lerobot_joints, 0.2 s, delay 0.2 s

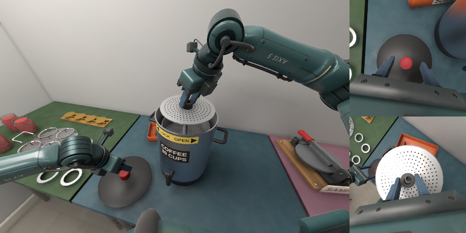R joints 104 43 -76 113 -88 90 45, 454 -119 346, 37 18 -91, 45 -89 1, 36. L joints 75 54 -90 126 -121 67 44, 422 146 105, 35 -22 -91, -54 -84 0, 69. Torso joints 361. Base. Head -10 36. Camera 115 -15 544, 79 -14 -59, -17 -98 0
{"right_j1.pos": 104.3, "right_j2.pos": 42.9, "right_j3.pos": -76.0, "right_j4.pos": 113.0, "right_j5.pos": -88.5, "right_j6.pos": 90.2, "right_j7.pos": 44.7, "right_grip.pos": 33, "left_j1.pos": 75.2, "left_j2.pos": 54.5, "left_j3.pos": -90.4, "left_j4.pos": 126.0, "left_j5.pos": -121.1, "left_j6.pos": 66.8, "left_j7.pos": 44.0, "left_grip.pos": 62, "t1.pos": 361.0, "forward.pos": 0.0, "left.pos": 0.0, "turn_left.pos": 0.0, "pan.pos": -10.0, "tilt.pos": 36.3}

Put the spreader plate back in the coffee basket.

{"right_j1.pos": 102.5, "right_j2.pos": 43.2, "right_j3.pos": -76.9, "right_j4.pos": 114.3, "right_j5.pos": -90.2, "right_j6.pos": 88.6, "right_j7.pos": 45.0, "right_grip.pos": 0, "left_j1.pos": 75.0, "left_j2.pos": 54.4, "left_j3.pos": -90.5, "left_j4.pos": 126.0, "left_j5.pos": -121.5, "left_j6.pos": 66.7, "left_j7.pos": 44.2, "left_grip.pos": 62, "t1.pos": 361.0, "forward.pos": -0.1, "left.pos": 0.0, "turn_left.pos": 0.0, "pan.pos": -10.0, "tilt.pos": 36.2}
